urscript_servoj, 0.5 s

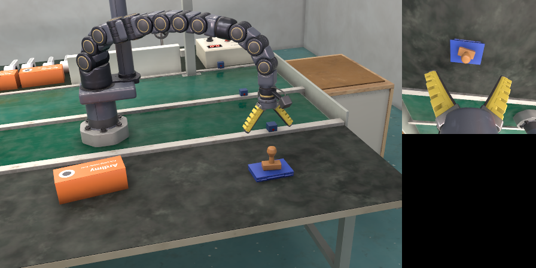R joints -49 25 -1 5 -3 27 50, 380 450 142, 7 0 -100, 4 -100 0, 83. Camera 1419 74 687, -88 16 -45, 20 98 -5
servoj([-0.8583, 0.4421, -0.0232, 0.0950, -0.0445, 0.4630, 0.8668])
rq_move(14)

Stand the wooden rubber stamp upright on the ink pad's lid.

servoj([-0.8531, 0.4041, -0.0252, 0.1200, -0.0375, 0.4678, 0.8622])
rq_move(0)
